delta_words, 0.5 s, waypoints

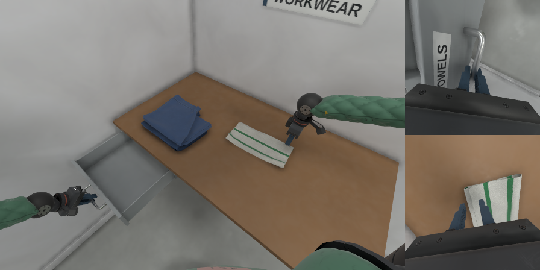R 405 651 549, 0 100 0, -62 0 -79, 30. L -502 822 344, 38 81 45, -52 59 -62, 12. Base. Head -10 48. Camera 1513, 0 75 67, 100 0 0

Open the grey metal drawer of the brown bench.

R right 0 L left 13 near 15 tipaway 0 close 4 B500500500
